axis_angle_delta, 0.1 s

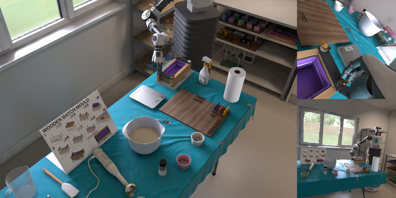R 423 -503 121, 0 0 -100, 93 -36 0, 12, tips 20 34 124, 24 62 125, 6 61 125, -10 40 66, -22 39 59. Base. Camera 2084 -1156 1434, -70 24 -67, 32 95 0

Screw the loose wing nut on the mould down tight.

position: 0.0 0.1 0.3; rotation: 0.01 0.00 1.00 9.5; gripper: 0.0; thumb: 0.6 0.4 -0.4; index: 0.0 0.5 0.0; middle: 0.0 -0.4 -0.5; ring: 0.0 0.0 0.0; little: 0.0 0.0 0.0
base: 0.0 0.0 0.0
